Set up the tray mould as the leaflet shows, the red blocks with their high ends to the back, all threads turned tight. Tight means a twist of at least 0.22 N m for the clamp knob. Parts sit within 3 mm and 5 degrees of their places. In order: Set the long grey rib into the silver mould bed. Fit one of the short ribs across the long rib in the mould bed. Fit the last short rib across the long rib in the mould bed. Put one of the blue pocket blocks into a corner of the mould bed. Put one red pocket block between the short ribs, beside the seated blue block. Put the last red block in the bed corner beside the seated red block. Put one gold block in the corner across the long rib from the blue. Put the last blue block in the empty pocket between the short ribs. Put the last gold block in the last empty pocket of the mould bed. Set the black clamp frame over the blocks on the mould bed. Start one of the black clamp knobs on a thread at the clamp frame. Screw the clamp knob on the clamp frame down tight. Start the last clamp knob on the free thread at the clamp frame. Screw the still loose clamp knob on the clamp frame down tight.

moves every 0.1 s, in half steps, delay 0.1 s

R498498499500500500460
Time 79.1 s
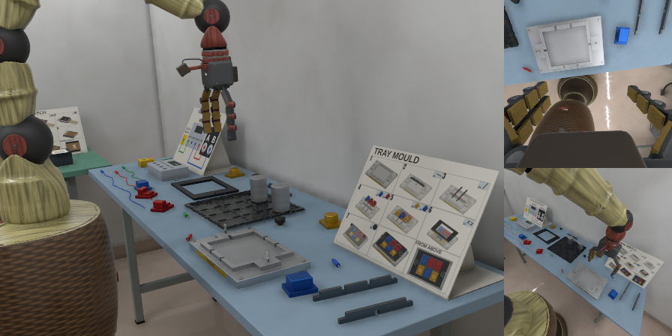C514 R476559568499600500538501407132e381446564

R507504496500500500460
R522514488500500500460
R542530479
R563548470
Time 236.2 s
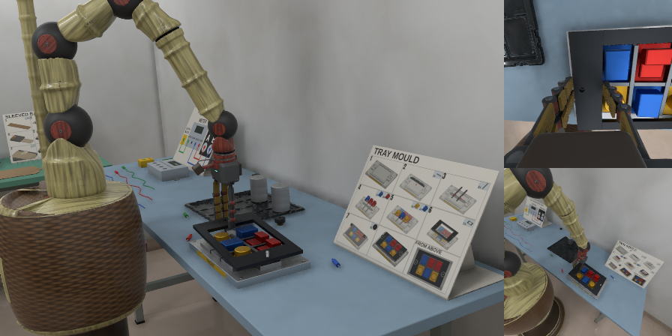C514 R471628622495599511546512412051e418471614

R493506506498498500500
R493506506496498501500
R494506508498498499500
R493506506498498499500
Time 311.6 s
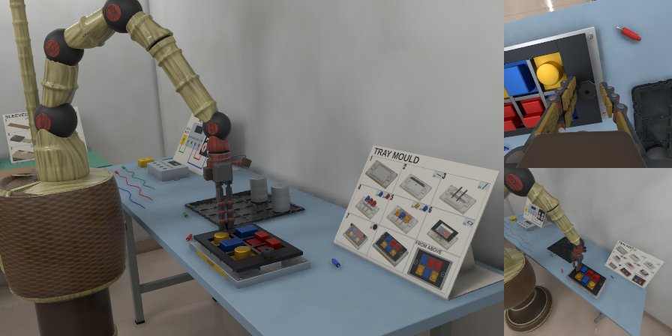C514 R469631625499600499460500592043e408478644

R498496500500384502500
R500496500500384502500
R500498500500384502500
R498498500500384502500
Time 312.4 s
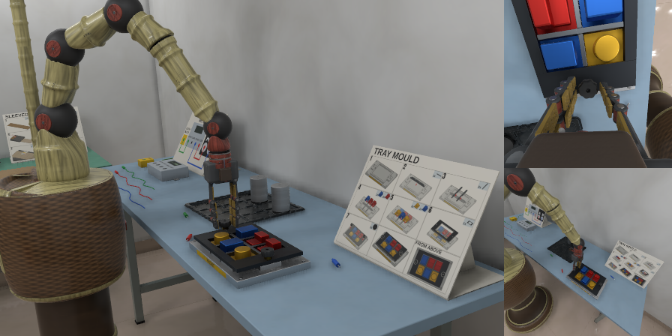C514 R469631625499600499411498454043e408478644

R499496502500384500500
R499496502500384500500
R497496503500386500500
R499496502500386502500
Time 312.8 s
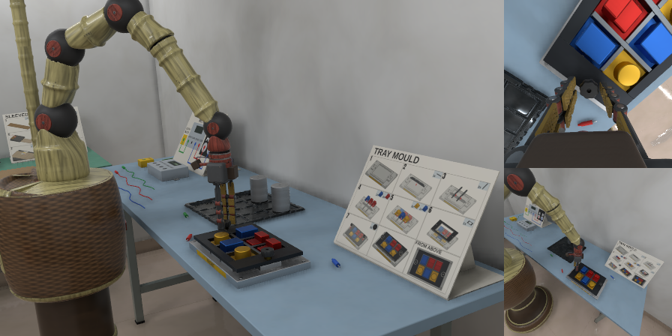C514 R469631626499600499475499403043e408478644

R497496503500384502500
R499496502500384502500
R496496501500384500500
R496496501500384500500
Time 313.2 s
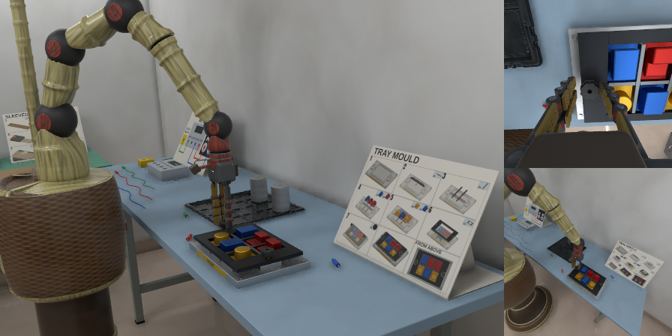C514 R469631626498600499555500416043e408478644

R494496501500386502500
R496496501500386502500
R498498500502384501500
R496498501502384500500
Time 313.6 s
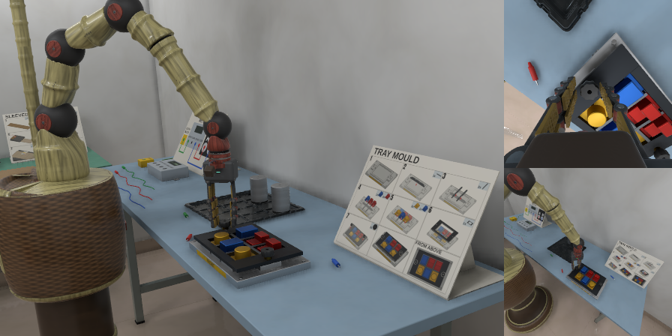C514 R469631626498600499599501484043e408478644

R496496501500386500500
R496496499500400500500
R498496500500418500500
R496496501500450500500
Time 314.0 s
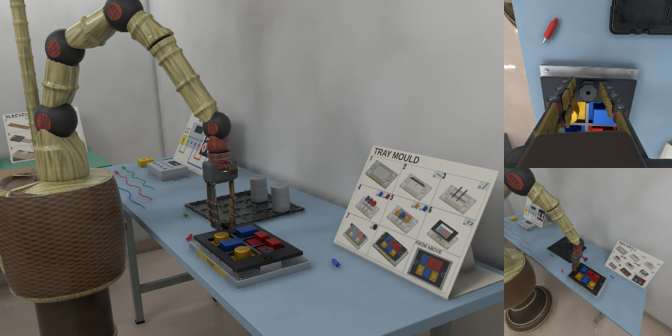C514 R469631626499600499581501559043e408478644

R496496501500480500500
hold
R498498500500500500477
hold
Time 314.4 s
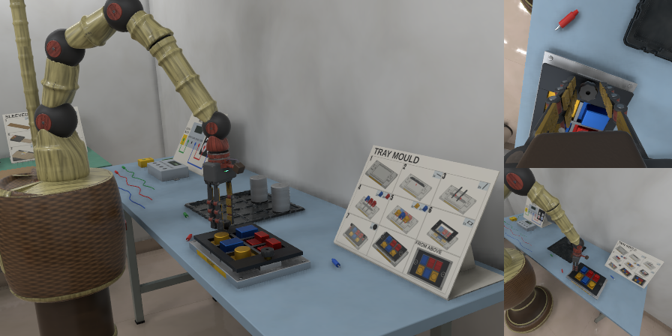C514 R468631626499600499565501576043e408477644

R498496500
hold
hold
hold
hold
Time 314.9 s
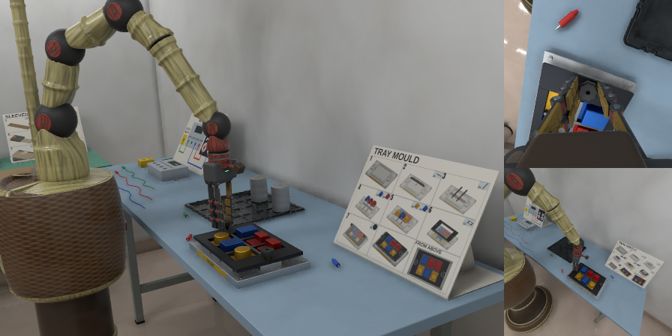C514 R469631626499600499565501576031e408478644

hold
hold
hold
R498496500500502500500
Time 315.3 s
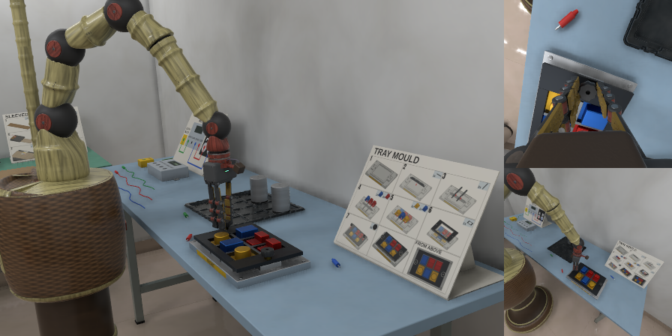C514 R469631626499600499565501576030e408478644

R498496500500522500500
R499496502500550498500
R499496502500582498500
R499496502500602498500
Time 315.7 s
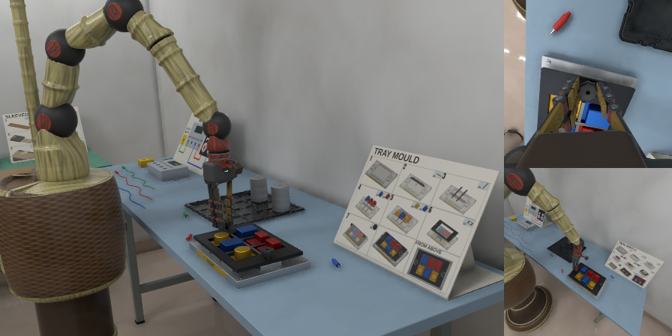C514 R469631626499600499577501564030e408478644

R498496500500612498500
R498496500500616498500
R496498501498616499500
R496498501498616499500
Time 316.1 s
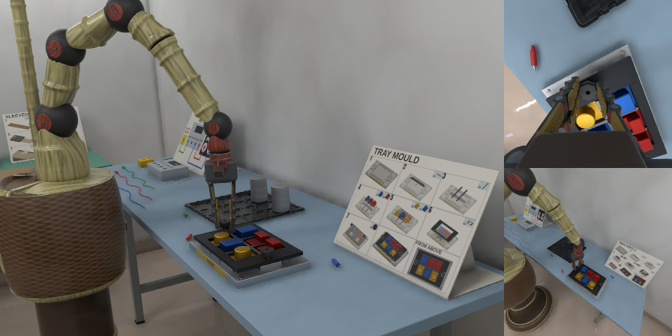C514 R469631626498600500600502492030e409478644

R496498501498616499500
R494496501498616499500
R494496499497616497500
R494496501497616497500
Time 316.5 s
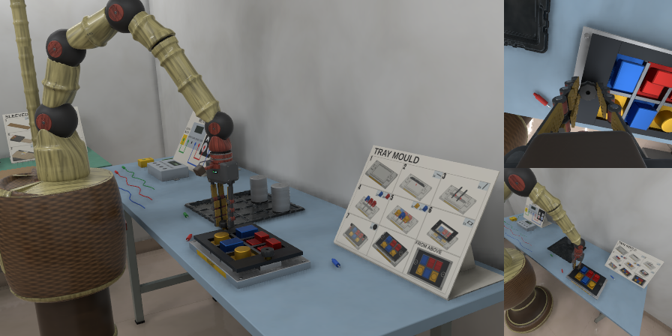C514 R470631626498600500561501421030e409478644

R492496502498616499500
R492496502498616499500
R492496502498616499500
R493496504498616499500
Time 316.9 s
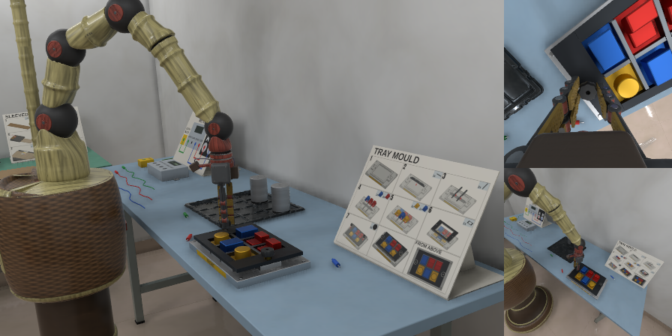C514 R470631625499600500482500402030e409478644

R493496504498616499500
R493496504498616500500
R493496506498616500500
R493496506498616500500
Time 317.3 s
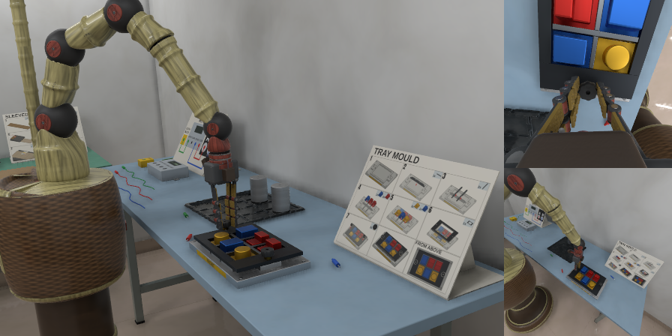C514 R470631624499600500415499447030e408478643

R493498506498616500500
R494498508500616500500
R496498507500614498500
R496498507500614498500
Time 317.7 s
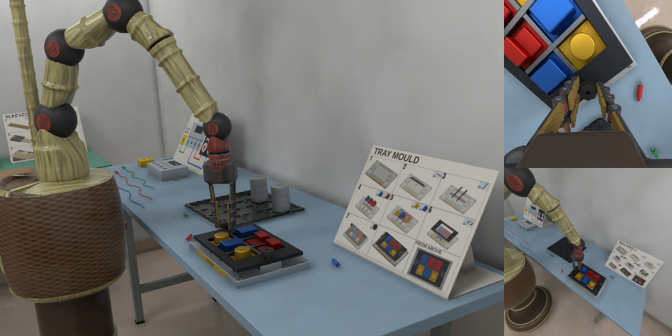C514 R469631624499600499404499527030e408478644

R496498507500616498500
R498498507498616499500
R498498507498602499500
R498498507498582499500
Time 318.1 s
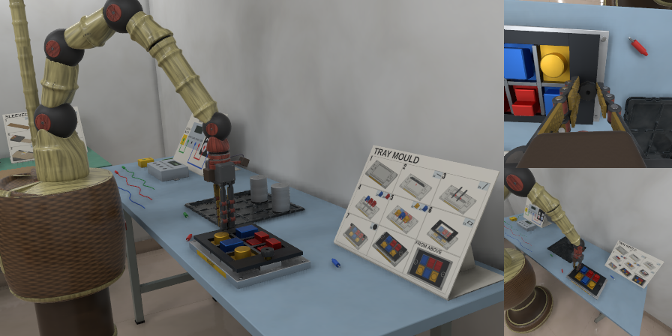C514 R468631625498600500455499589030e408478644

R499498504498550499500
hold
hold
R499498504498500499500
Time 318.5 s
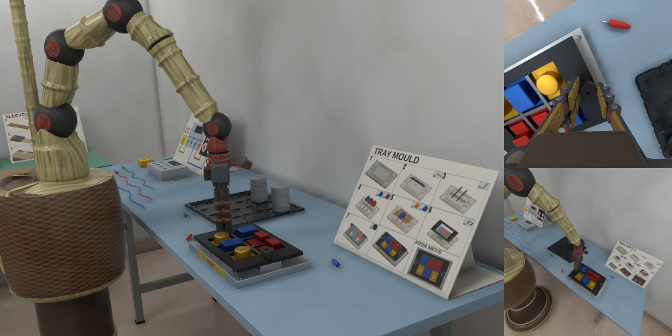C514 R468631625498600500493500600030e408478644

hold
R498496500500500500500
hold
hold
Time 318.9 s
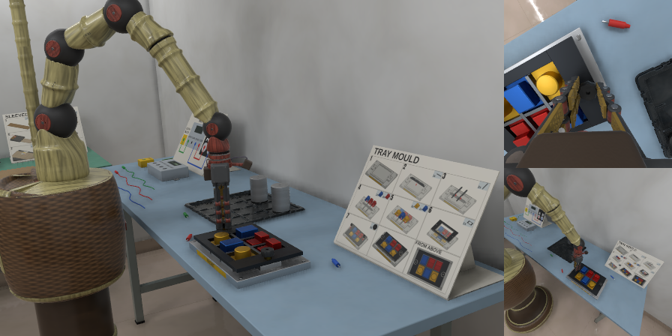C514 R468631625498600501494499600030e408478643

hold
R498496500500498500514
hold
hold
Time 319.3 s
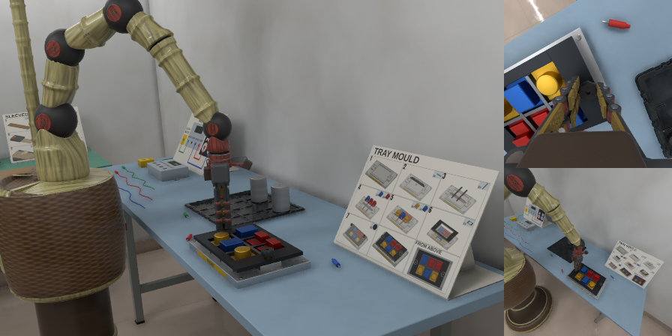C514 R468631625498600501494499600030e408478643

hold
hold
hold
hold
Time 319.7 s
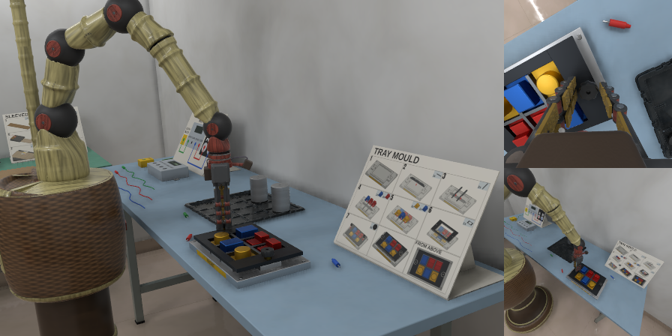C514 R469631625498600501493499600044e408478643

R497498503498482499500
R499498502498454499500
R499498502500426498500
R498496500500402500500
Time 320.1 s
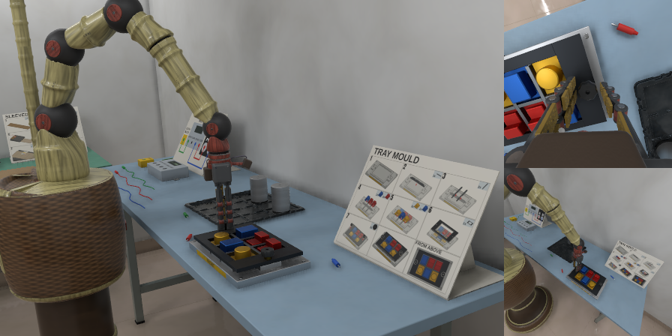C514 R469631625499600499472500596044e408478644

R498496500500390502500
R500496500500384502500
R500498500500384502500
R498496500500384502500
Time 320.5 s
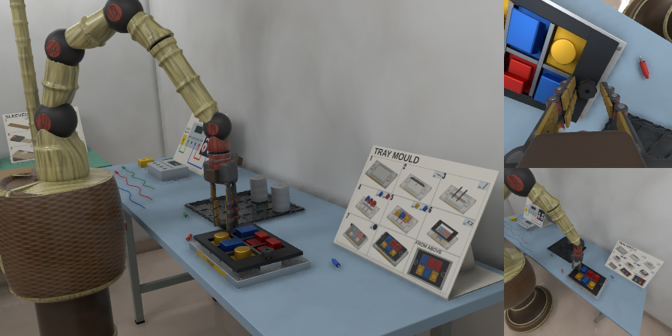C514 R469631625499600499412499548044e408478644

R498496500502386501500
R498496500502386501500
R500496500500384500500
R500496502500384500500
